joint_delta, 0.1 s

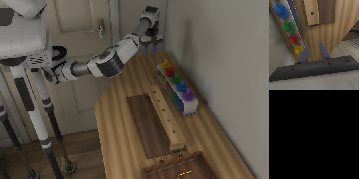R joints 49 113 -76 95 -66 100 -44, 728 25 236, 0 0 -100, -100 -8 0, 36. Torso joints 589. Camera 378 -1072 943, 18 75 -64, 97 -24 -1

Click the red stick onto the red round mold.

done
